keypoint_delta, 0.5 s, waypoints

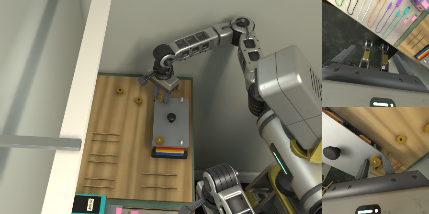R 50 1185 1052, 0 100 0, -73 0 68, 38. L 164 1028 487, 0 100 0, -31 0 95, 110. Base. Camera 2103, 3 76 65, 100 -4 0

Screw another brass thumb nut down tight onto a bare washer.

R500500500514499553486500446 B500500500
